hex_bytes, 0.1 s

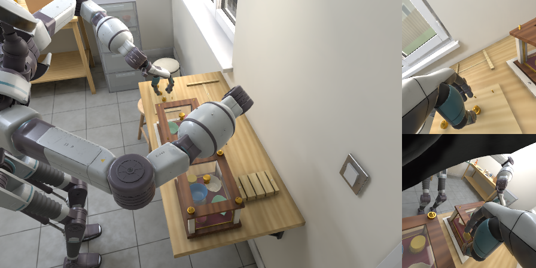R 27 857 876, 0 100 1, -77 0 64, 27, tips 21 35 153, 34 82 154, 9 82 154. L -196 991 1358, 0 100 0, -87 0 -49, 35, tips 21 -30 153, 33 -86 154, 9 -86 154. Base. Camera 1067, 1 70 72, 100 -1 0

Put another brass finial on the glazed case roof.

7178768147FB7FA6D9C60800800800800800800800800800800800800800800800B3C800800800800800800800800800800800800
